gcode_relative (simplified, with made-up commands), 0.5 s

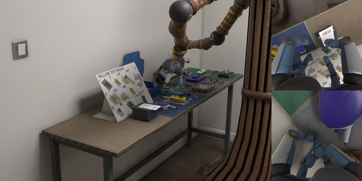R 784 -462 19, 37 9 -92, -25 97 0, 3, tips 0 -26 164, -26 0 110, 0 -4 164, 16 0 141. L 362 398 178, 30 18 -94, -42 91 3, 80, tips 0 50 179, 50 0 179, 0 -50 179, -50 0 179. Base. Camera -689 2228 783, 54 -79 -28, -83 -56 -1

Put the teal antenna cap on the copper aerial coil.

T1 G91 G1 X-2.1 Y-2.5 Z12.7 A0.0 B0.0 C0.0 S0.0
T2 G91 G1 X0.0 Y0.0 Z0.0 A0.0 B0.0 C0.0 S79.5
